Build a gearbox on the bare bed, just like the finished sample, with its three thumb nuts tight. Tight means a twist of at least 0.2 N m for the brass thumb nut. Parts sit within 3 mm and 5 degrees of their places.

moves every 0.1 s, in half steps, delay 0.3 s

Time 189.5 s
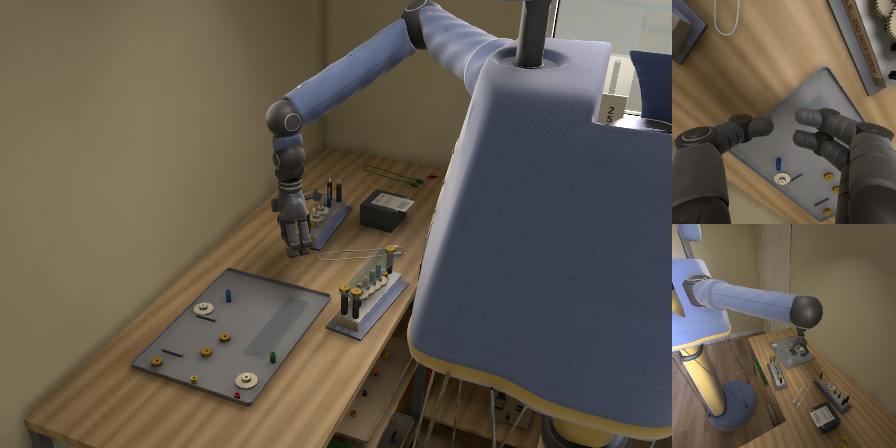C530 R471747644501600500532500405023t500476659i515522660m485522660e546613697

R473506360498524501500
R471504360498524501500
R473506360498522501500e393528434
R473508360501520502500
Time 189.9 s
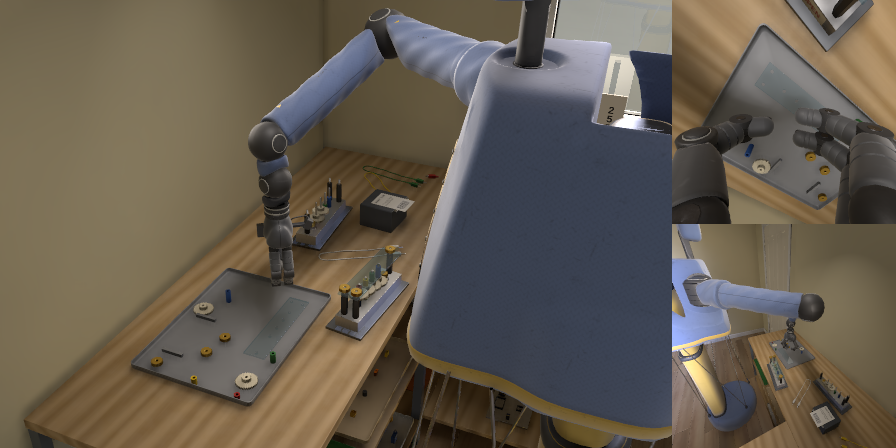C530 R465749615501600500514500401023t500476659i515522660m485522660e523617688

R473510360501520502500
R474520364498518501500
R475532372498512501500e411542412
R479548396500508500500
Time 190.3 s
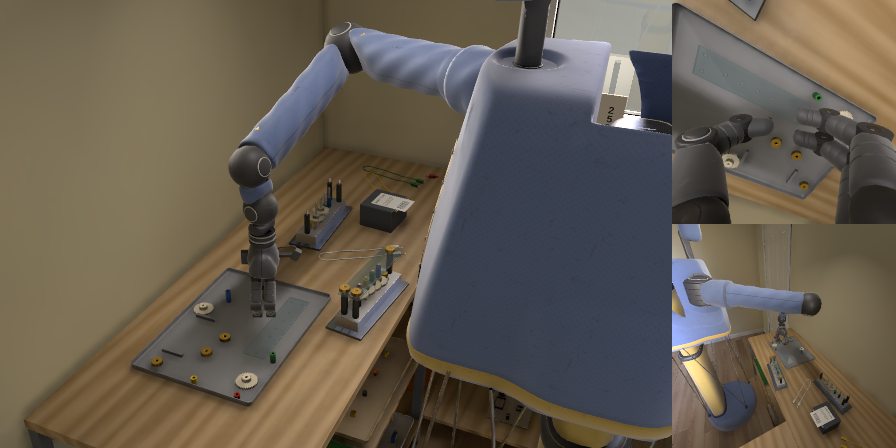C530 R458750586501600501498501400023t500476659i515522660m485522660e499624671

R485560429
R496564464
R500554487
R501534498
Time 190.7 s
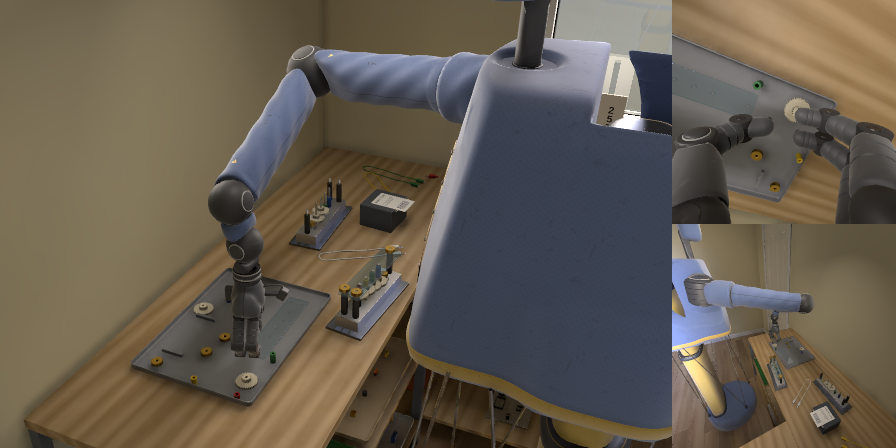C530 R453759562501600501489501401023t500476659i515522660m485522660e483633654

R504514499
R501504498
hold
hold
